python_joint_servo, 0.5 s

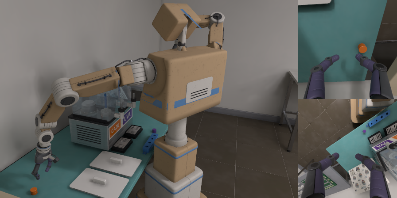R joints 150 42 -128 115 -78 35 69, 349 -330 475, 9 -1 -100, 10 99 0, 42, tips 0 -30 146, 0 29 147. L joints 69 77 -125 71 -24 5 33, 273 649 81, 18 10 -98, -50 87 -1, 42, tips 0 30 146, 0 -29 147. Torso joints 590. Base. Camera -782 887 868, 70 -61 -37, -64 -76 3
right.servo_j([2.619, 0.742, -2.235, 2.005, -1.353, 0.612, 1.198])
right.gripper.move(0.042)
right.move_thumb(0.000, -0.030, 0.146)
right.move_index(0.000, 0.029, 0.147)
left.servo_j([1.207, 1.340, -2.182, 1.244, -0.423, 0.079, 0.577])
left.gripper.move(0.042)
left.move_thumb(0.000, 0.030, 0.146)
left.move_index(0.000, -0.029, 0.147)
torso.move(0.590)
base.move(0.000, 0.000, 0.000)

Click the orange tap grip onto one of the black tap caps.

right.servo_j([2.618, 0.742, -2.236, 2.004, -1.353, 0.611, 1.196])
right.move_thumb(0.000, -0.029, 0.146)
left.servo_j([1.051, 1.280, -2.183, 0.957, -0.293, 0.296, 0.572])
left.move_index(0.000, -0.029, 0.146)
